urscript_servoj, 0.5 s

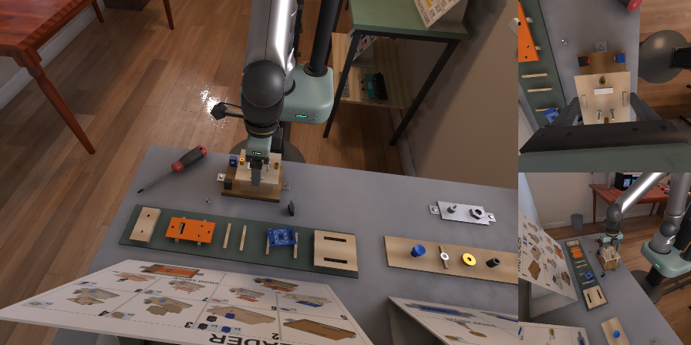R joints -4 15 -3 117 1 48 91, 467 12 838, 0 0 -100, -100 0 0, 91. Torso joints 368. Camera 874 52 1359, -59 -6 -80, -14 99 3
servoj([-0.0702, 0.2645, -0.0475, 2.0434, 0.0132, 0.8343, 1.5833])
rq_move(44)
set_torso([0.368])

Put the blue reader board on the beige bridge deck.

servoj([-0.0705, 0.2625, -0.0477, 2.0438, 0.0132, 0.8357, 1.5834])
rq_move(19)
